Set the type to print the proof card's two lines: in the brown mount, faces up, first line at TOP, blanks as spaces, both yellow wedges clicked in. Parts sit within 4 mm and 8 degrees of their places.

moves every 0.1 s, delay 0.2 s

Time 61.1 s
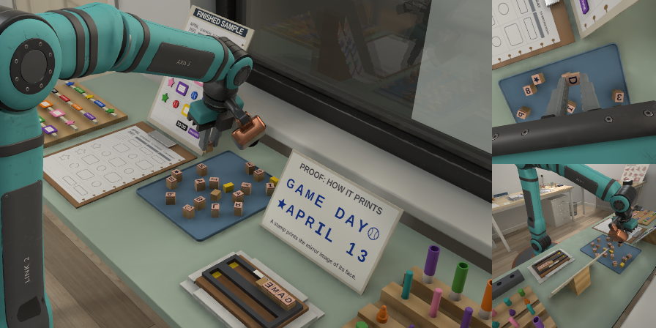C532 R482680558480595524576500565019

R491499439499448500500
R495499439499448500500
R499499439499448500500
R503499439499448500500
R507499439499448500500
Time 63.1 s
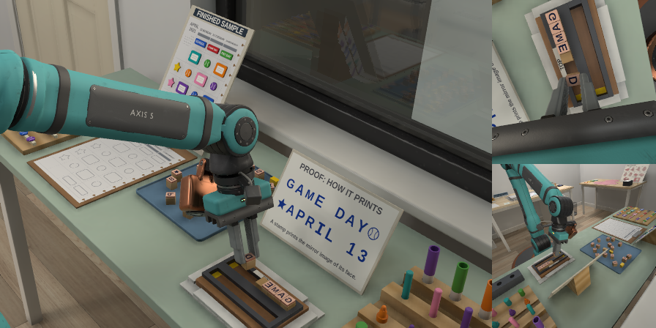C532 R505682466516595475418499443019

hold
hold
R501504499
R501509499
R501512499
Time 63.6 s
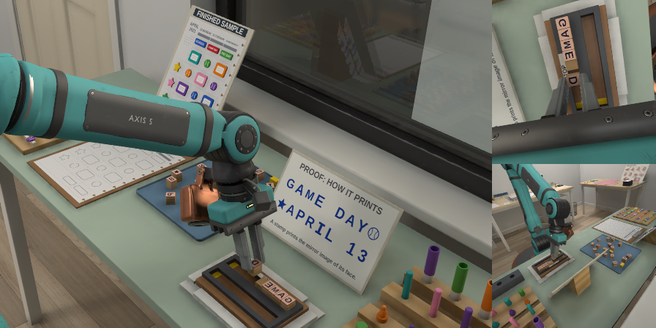C532 R507684463520595477425500434019

R500512499
R500510498
R500508498
R500505498
R500502498
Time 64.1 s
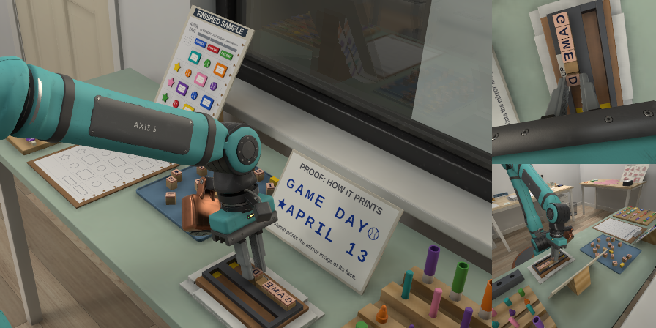C532 R508688463520595477425500434019

R500500499
hold
hold
R500499499500500500510
R500499499500500500509
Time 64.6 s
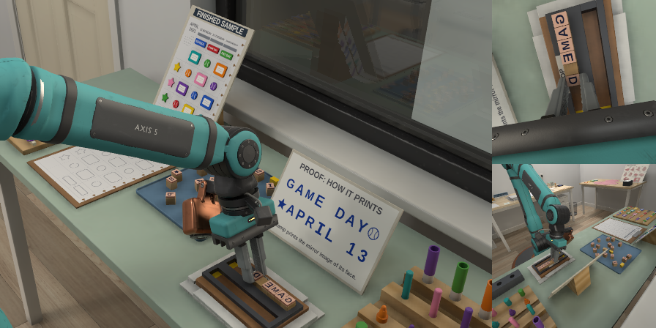C532 R508690463520595477425500434019

hold
R499499500
R499496500
R499490500
R499483503501500500500
R498480509
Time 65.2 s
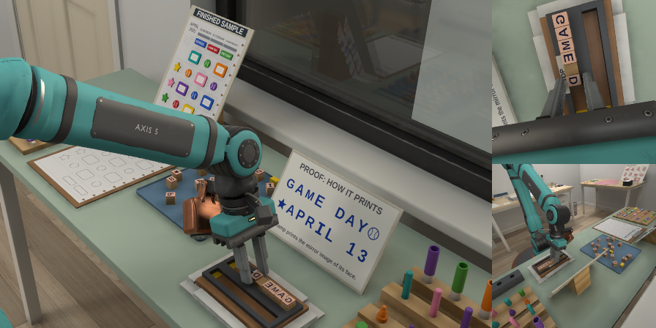C532 R508690463520595476425499434028

R497480519502501501497
R495482531503501503500
R494486543505501504500
R493489554506501505500
R492493561507501505500
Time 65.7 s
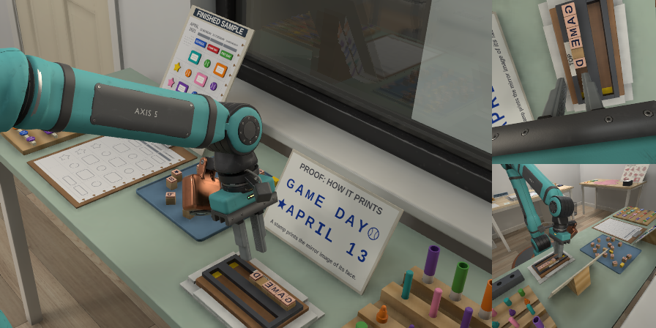C532 R507681471518596479424500435025

R491497565507501506500
R491500566507501506500
R491503566507502506500
R491506566508502506500
R490509566508501506500
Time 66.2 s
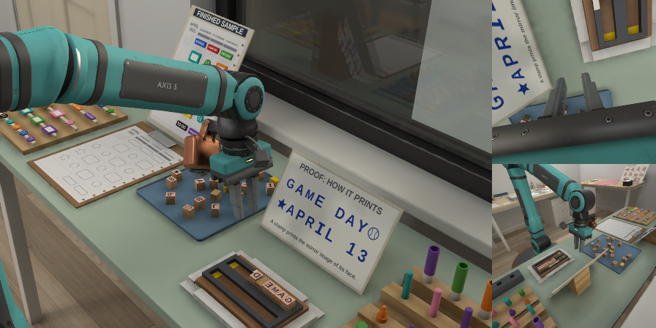C532 R504680498509599488423500436025

R491512561508501505500
R493515553506501504500
R494516540505501503500
R496514527504501503500
R497510515
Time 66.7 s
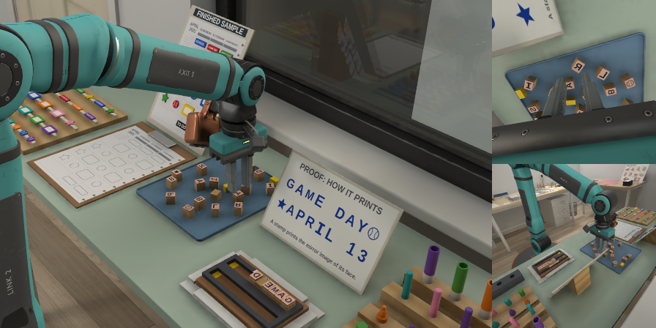C532 R500684524502600497422500438025

hold
hold
R500499500
hold
hold
hold
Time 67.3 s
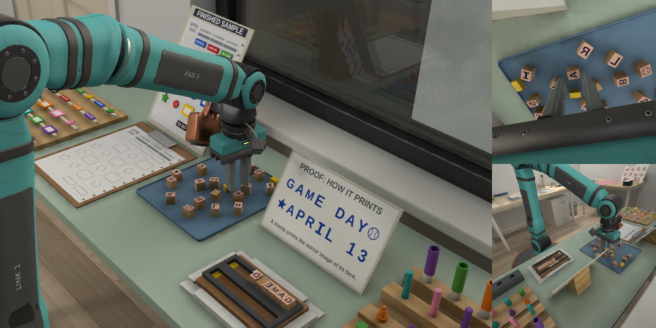C532 R499688531500600500421500439025

R499504499
R499510499500499500500
R499515499
R499516499
R499511499
hold
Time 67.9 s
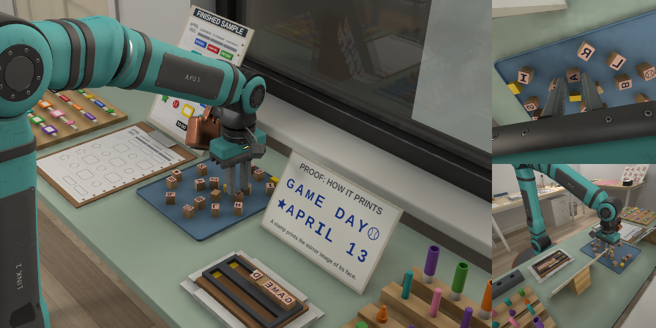C532 R500692531500600500421500438025

hold
R500498500500500499475
hold
R500499500500500500500
R499499499
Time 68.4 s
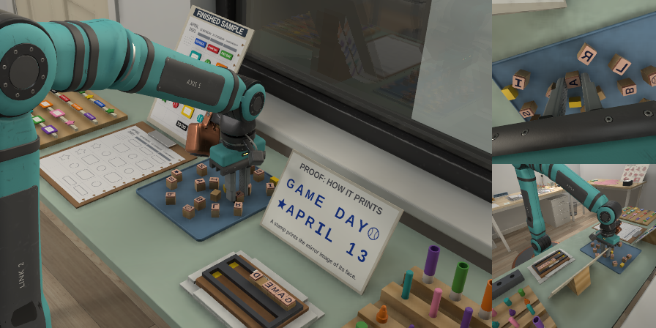C532 R499695531500600500422500438023

hold
hold
R500493499
R500486500
R500478500
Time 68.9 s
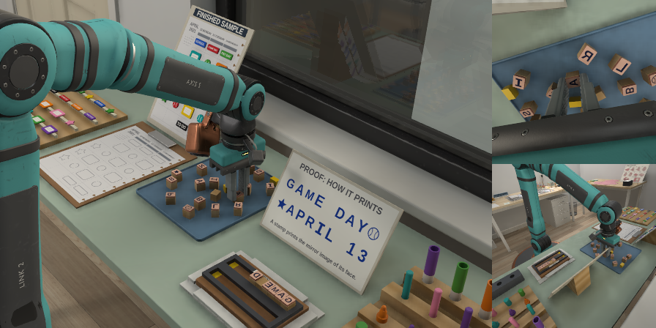C532 R499694531500600500421500438019

R499475498
R500476492
R501478483
R502481470
R503483457500499500500
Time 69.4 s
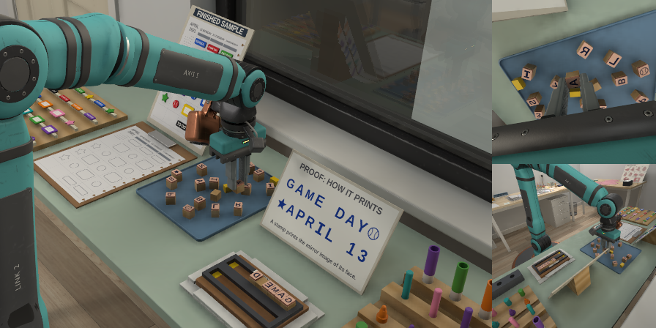C532 R500686531500600500422500438019

R504488442
R505491432499498499500
R505496426
R505499425499498499500
R506503424
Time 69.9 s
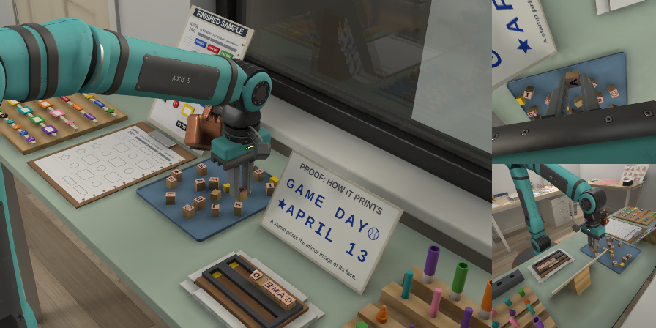C532 R501680510500600501422500437019

R506505426
R505507434499499500500
R504508445
R503508461499499500500
R502506475
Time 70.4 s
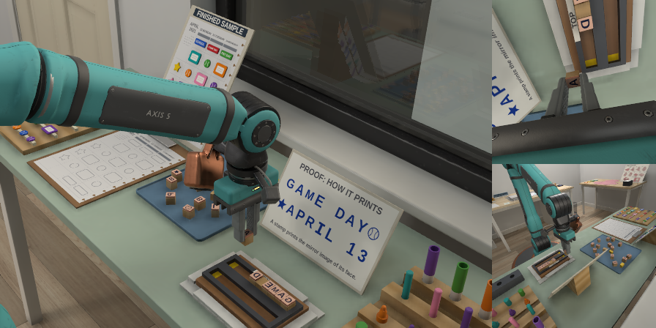C532 R504681480500600501424501435019

R500503487
hold
hold
hold
R500505499
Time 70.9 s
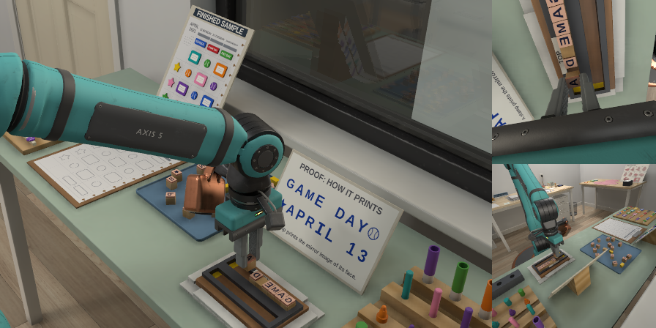C532 R505684466500600500424500435019

R501510499
R501513499
R500512499
R500510499
R500507499
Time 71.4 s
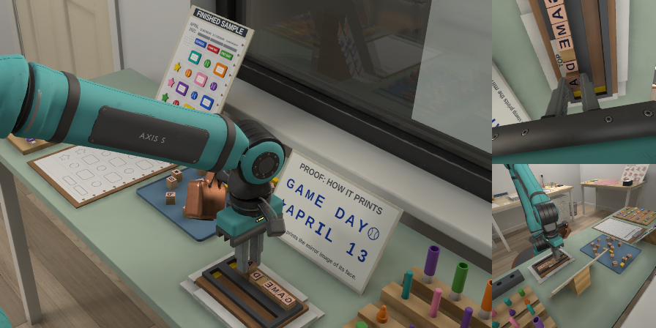C532 R505688466500600500424500435019

R501504499
R501502498
hold
hold
hold
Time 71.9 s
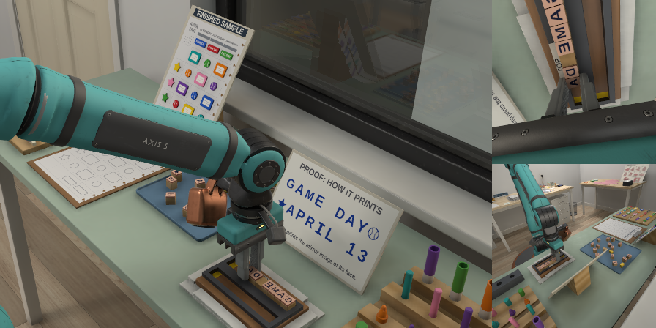C532 R505691466500600500424500435019

R499500499500500500510
R499500499500500500509
hold
hold
R499497500
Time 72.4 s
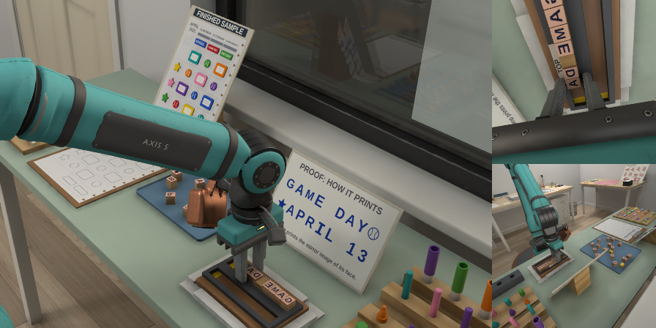C532 R505691466500600500424500435028

R499492500
R499486501
R498481506500502499500
R496479514500505500500
R492480527500510500500
R490482540500515500500
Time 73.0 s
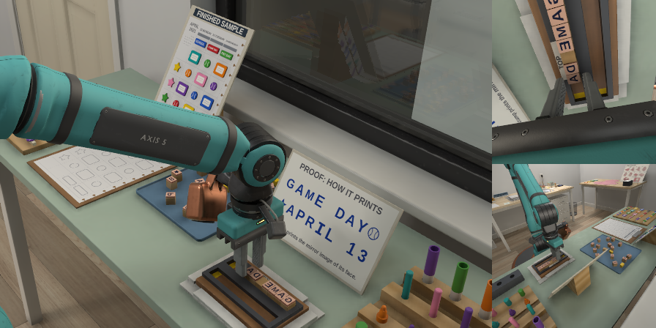C532 R505688466500600500424500435028

R489487553500520500500
R489490563501524500500
R491495569501526500500
R493498571501526500500
R497501572501526500500
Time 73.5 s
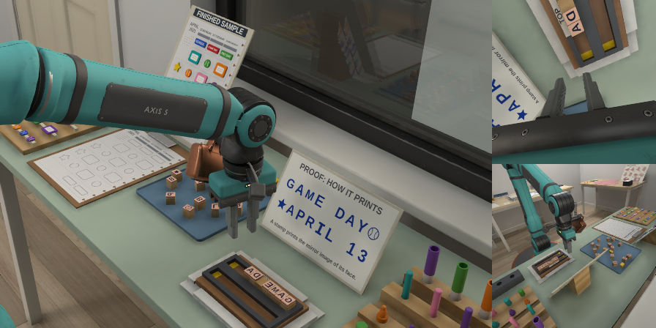C532 R502680485500600499411500455028

R500504572501526500500
R504507572501527500500
R507511570501526500500
R508514562501523500500
R508516551501519500500
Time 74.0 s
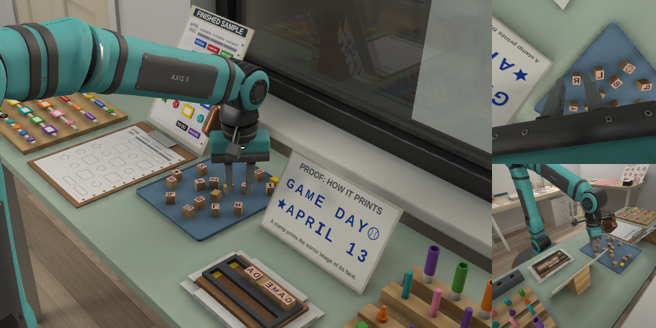C532 R501681517500600499400500495028

R507515535501514500500
R505512523501509500500
R503507511
hold
hold
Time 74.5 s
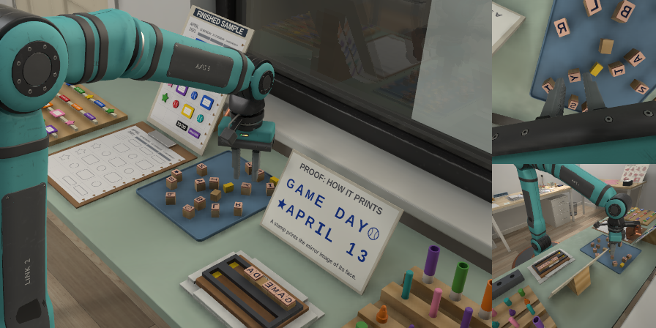C532 R504687538500600499403500523028

hold
R499504499
R500510499500501500500
R500515500
R500516500
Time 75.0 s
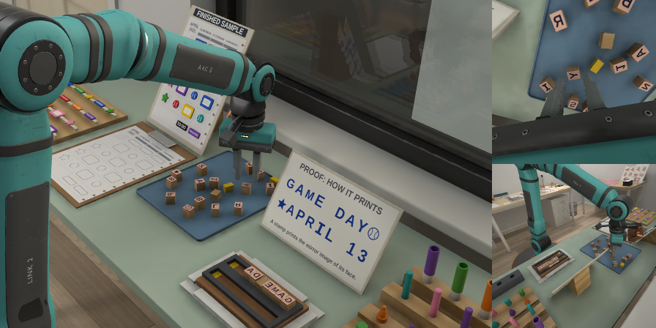C532 R504689540500600500403500524028

R499511500
R499505499
hold
R500499499501500500472
hold
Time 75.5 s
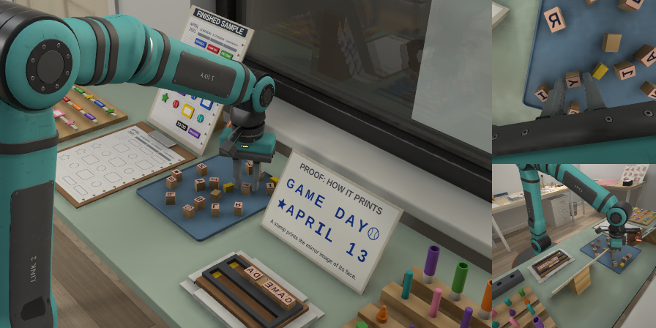C532 R504695540500600500403500524028

hold
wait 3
R499492500
R499485500
R499478499
R499476498
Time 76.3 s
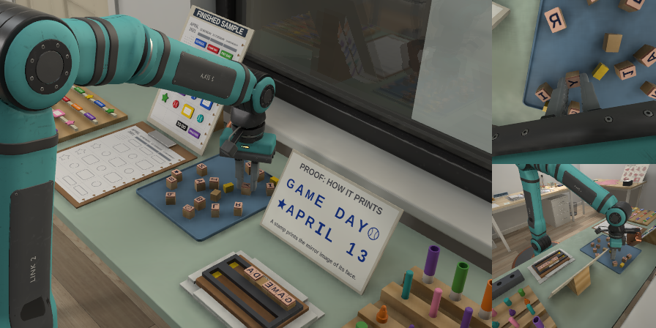C532 R505694540500600501403500524019

R498476493500497500500
R495478486499494500500
R492480473500489500500
R490484461500485500500
R488487448500480500500
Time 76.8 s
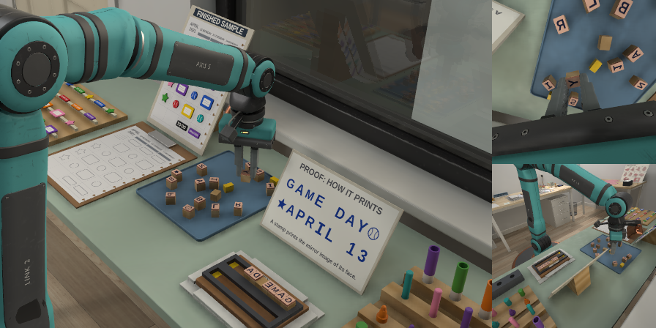C532 R504685538500600500402500521019

R488491439499477500500
R490495434499475499500
R493498432499474500500
R496500432500474500500
R499501432499474500500
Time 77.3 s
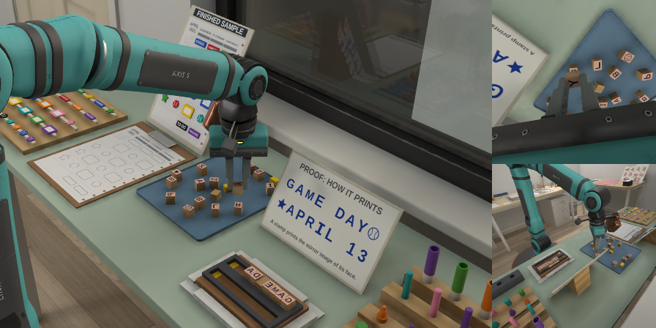C532 R499680515500600500400500491019

R503503431499474500500
R506505433499474500500
R508507440499477500500
R508508451499481499500
R507507465499487499500
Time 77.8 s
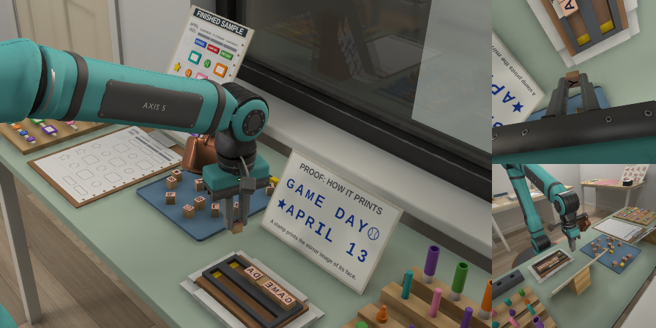C532 R499680488500600501411500455019

R505506478499491500500
R503503489
R501501495
hold
hold
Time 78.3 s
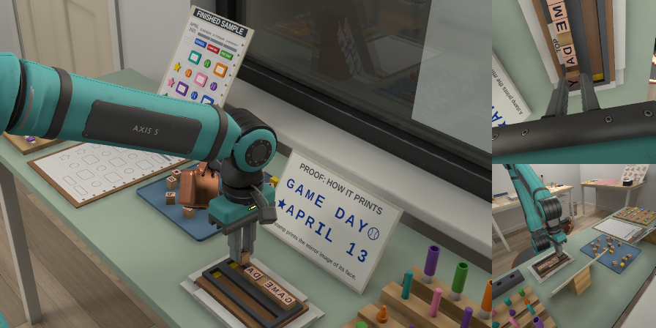C532 R502684470500600500424500434019

hold
R500504499
R500510499
R500513499
R500512499
R500510499
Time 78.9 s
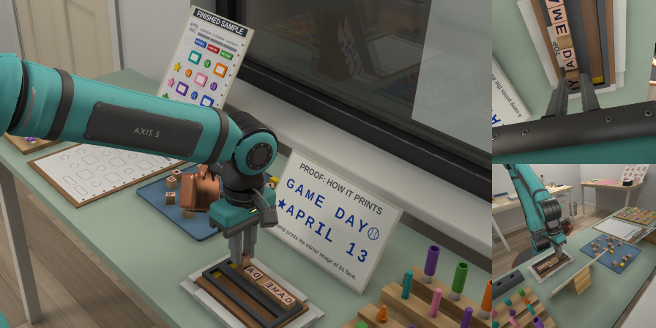C532 R502686469500600500424500435019

R500507499
R500505499
R500502498
hold
R500499499
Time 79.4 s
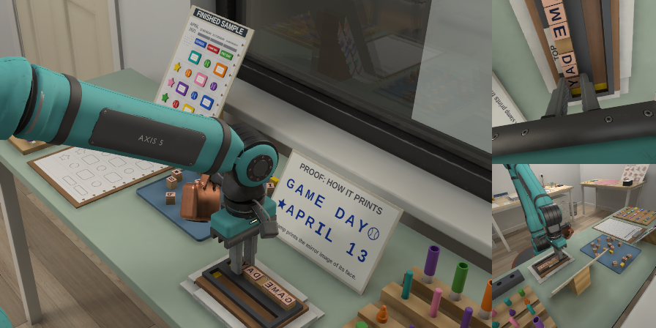C532 R503690469500600500424500435019

hold
hold
R499499499500500499510
R499499499501500499509
hold
R500499500500500500500
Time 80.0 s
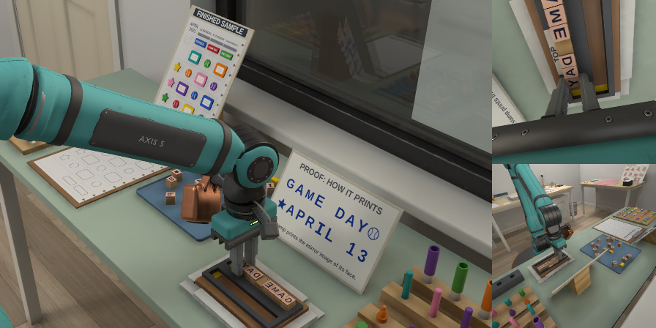C532 R503691469500600500424500435025

R500496500
R500490500
R497483502500502500500
R494479507500506500500
R489479516500513500500
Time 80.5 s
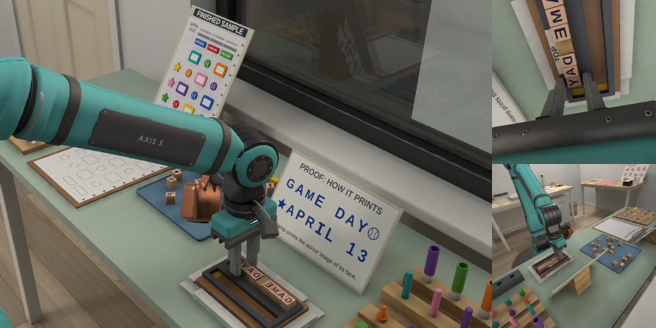C532 R503690469500600500424500435028

R484481526501521500500
R477484537501529500500
R472488546501537500500
R468494552500541501500
R466499554501544501500
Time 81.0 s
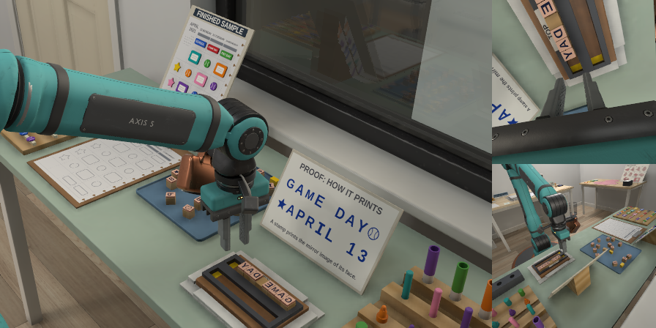C532 R498681477500600500411500454028

R466504555501544501500
R466509555501544500500
R468513551501541500500
R472516544501536500500
R478515533501527500500
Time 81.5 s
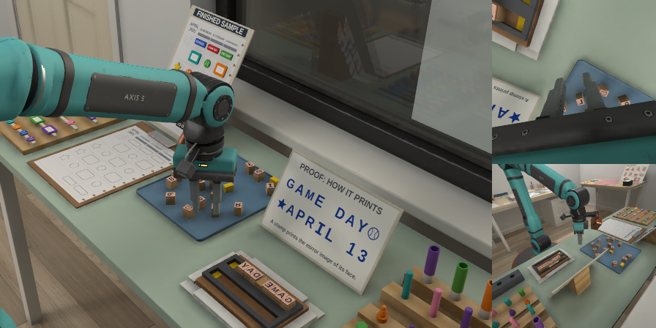C532 R483681501500600500402500519028

R485514523501519500500
R492509513501511500500
R496505505
hold
hold
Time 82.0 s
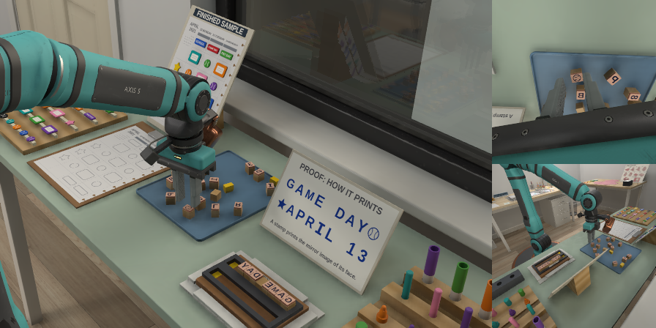C532 R474688516501600500417501556028

hold
R500504500500500501500
R500510500
R500515500
R499516499
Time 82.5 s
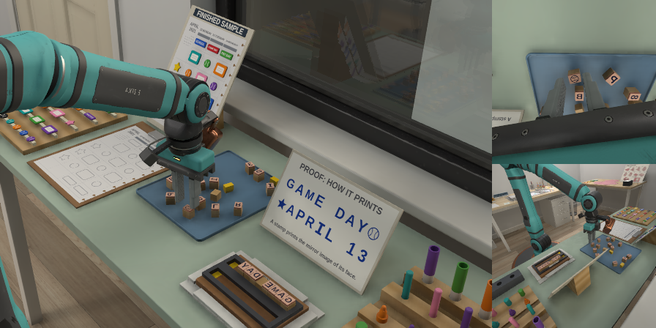C532 R474689516500600500418500557028

R499511499
hold
hold
R500499499500500500472
hold
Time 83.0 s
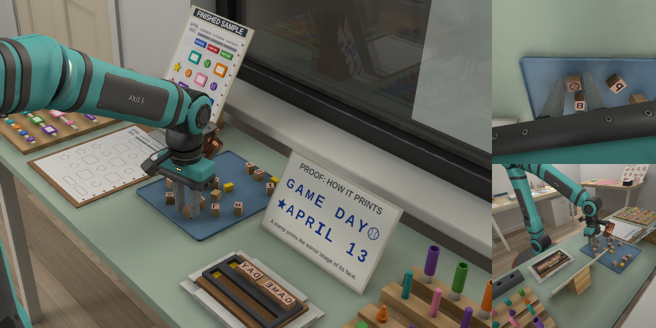C532 R474695517500600500418500557028

hold
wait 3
R500492500
R500486500
R499478499
R500475498500501500500
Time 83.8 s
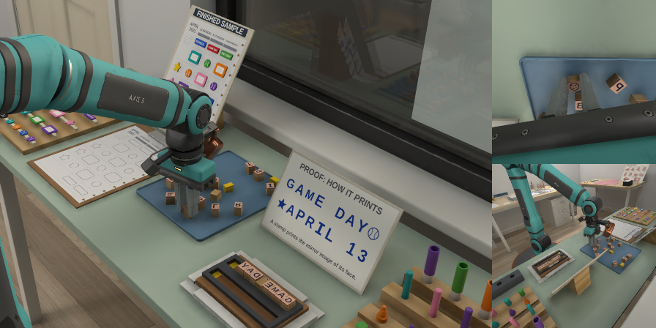C532 R474694517500600500418500557019

R502475495500505500500
R505478491500511500500
R509482483500520500500
R513485475500528499500
R518488467500538499500
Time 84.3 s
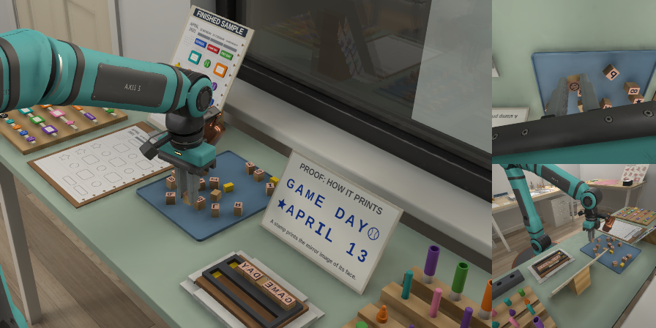C532 R475685516500600500420500560019

R521491462499544499500
R523495459499548500500
R524497457499550500500
R524500457499550500500
R524501457499550499500
